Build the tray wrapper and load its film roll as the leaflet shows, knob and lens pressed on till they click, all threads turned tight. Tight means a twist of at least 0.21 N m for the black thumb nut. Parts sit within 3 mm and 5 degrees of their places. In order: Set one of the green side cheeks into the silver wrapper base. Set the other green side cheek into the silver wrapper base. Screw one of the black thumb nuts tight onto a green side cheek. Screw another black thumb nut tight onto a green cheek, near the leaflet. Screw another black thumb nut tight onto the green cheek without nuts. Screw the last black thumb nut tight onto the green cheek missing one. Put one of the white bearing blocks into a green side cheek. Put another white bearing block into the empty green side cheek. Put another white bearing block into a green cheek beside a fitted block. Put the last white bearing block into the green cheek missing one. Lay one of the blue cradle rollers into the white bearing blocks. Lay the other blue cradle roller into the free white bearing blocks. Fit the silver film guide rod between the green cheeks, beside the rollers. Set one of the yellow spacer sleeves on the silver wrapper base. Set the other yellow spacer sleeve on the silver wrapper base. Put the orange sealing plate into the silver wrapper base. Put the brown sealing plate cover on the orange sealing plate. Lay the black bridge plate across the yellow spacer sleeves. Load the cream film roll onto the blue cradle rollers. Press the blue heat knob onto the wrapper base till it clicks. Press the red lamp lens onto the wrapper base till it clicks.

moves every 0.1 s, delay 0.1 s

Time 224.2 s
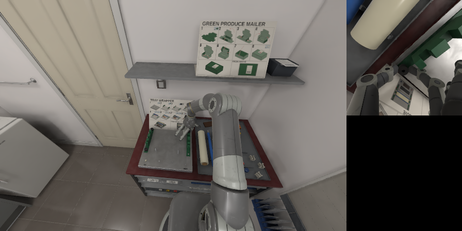C544 R536707414498600498417498444023t500473676i530623659m500520677r470622659e552575340

R500500500499548499500t500513495i500492506m500482493r500492506e479497500
R500499500499548499500t500513496i500492506r500492506
R500499501500545499500t500509497i500495504m500487495r500495503
R501499500500531499500t500503499i500501499m500495499r500501499
R501499500500513500500t500499500i500505496m500501500r500505496
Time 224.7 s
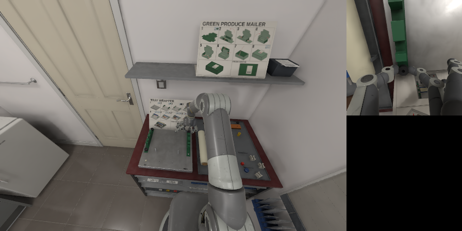C544 R536708414498600499404499528022t500474675i530612667m500520677r470611667e542574340

R502499500500486500500t500498500m500501500
R502500499500463500500
R501500499501453501500
R500500499501452501500
R499500500501453501500t500502500
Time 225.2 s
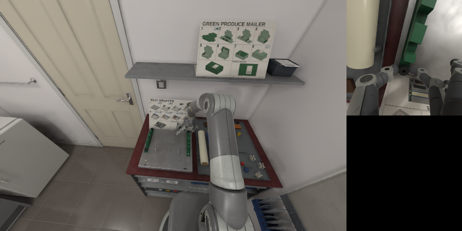C544 R536708414498600499402498479026t500472675i530617664m500522677r470616663e547574340

R499500500501455501500t500502501i500508493m500501501r500508494
R500500500501469500500t500499500
R499500499500487500500t500504499i500503497m500493498r500503498
R499500500499514500500t500509497i500495504m500484494r500495504
R500500500499537500500t500513496i500492506m500481493r500492507
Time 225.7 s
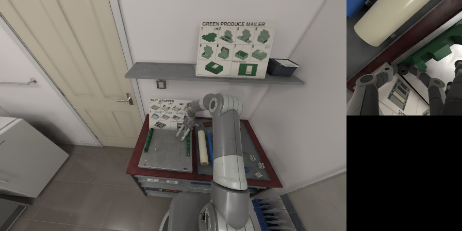C544 R536708414498600498427498432024t500472676i530622658m500519677r470623658e553575340

R499500500499547499500i500492506r500492506
R500500500499548499500t500513496i500492506m500483494r500492506
R500500501499548499500i500492505r500492506e480498499
R500500500500544499500t500510497i500495503m500487495r500495503
R500500500500531499500t500503499i500502499m500495498r500501499
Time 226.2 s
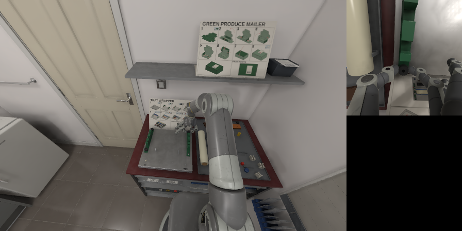C544 R536708414498600498401498514021t500474675i530610668m500519677r470611668e545575340

R501500500500513500500t500499500i500506496m500500499r500505496
R501500500500486500500t500497500m500501500
R500500499500463500500r500503498
R500500499501454501500
R501500499501452501500t500501500
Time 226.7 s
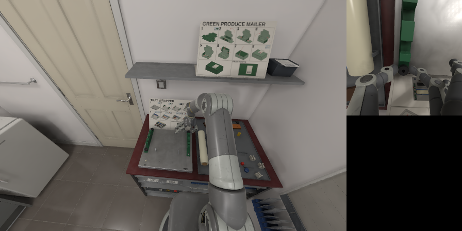C544 R536708414498600498400498498026t500472675i530615664m500521677r470615665e544574340

R501499499501452501500t500502500
R500500500501456501500t500503501i500510493m500502501r500509492
R500500500500469500500t500501500i500509493m500498500
R500500500500487500500t500506498i500501499m500490497r500502498
R499500500500514500500t500510496i500492506m500482493r500493506
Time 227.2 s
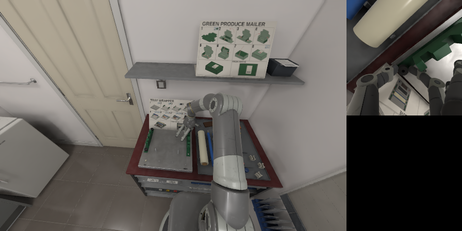C544 R536708414498600498428498430024t500473676i530623659m500521677r470622659e553575340

R499500500499537500500t500512496m500483493r500492506
R499499501499547499500t500513496i500492506m500482493r500492506
R500499501499548499500i500492505r500492505e479497499
R500499501500547499500i500492505r500492505
R500499500500545499500t500509497i500495503m500487495r500495503
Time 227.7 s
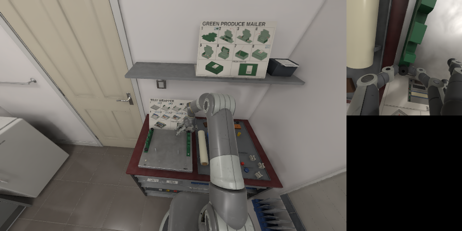C544 R536708414498600498400498496020t500475675i530610667m500518677r470611668e547575340

R501499500499531499500t500503499i500502499m500495498r500502499
R501499500499516500500t500499500i500505497m500501500r500505497
R501499500500507500500t500497500m500501500r500505497
Rm500501500
hold
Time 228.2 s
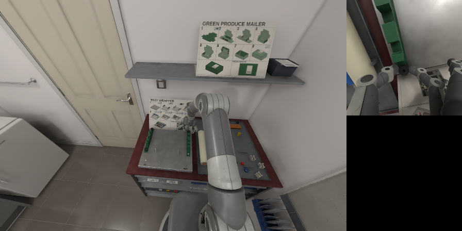C544 R536707414498600499407499537025t500473675i530612666m500521677r470612667e541574340

Rt500501500
R500500499500496500500m500499499
R500500499500479500500
R500501499501461501500
R501501499501454501500
R500500500501453501500
